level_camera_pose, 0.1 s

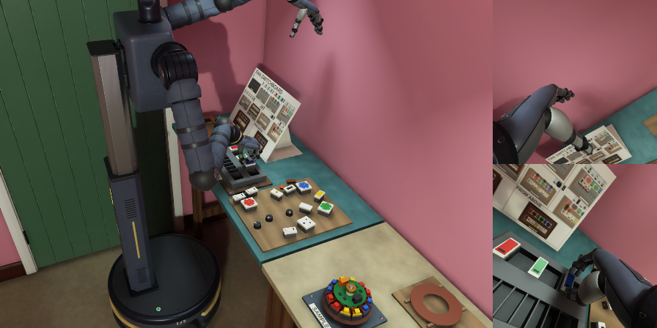R 41 970 1432, 7 100 3, 90 -8 42, 29, tips 15 24 124, 24 68 125, 7 68 125, -10 40 66, -21 39 60. L 236 481 1551, 0 100 0, -91 0 -41, 96, tips 15 12 123, 21 -106 124, 4 -106 125, -13 -107 122, -28 -104 102. Base. Camera 1853, 2 57 82, 100 -3 0
R510742608507600503590492542029t500500500i500500500m500500500r500500500l500500500 L559620638500600500409500459096t500500500i500500500m500500500r500500500l500500500 B500500500

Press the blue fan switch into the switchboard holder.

R510742608507600503590492542021t500502500i500495500m500495500
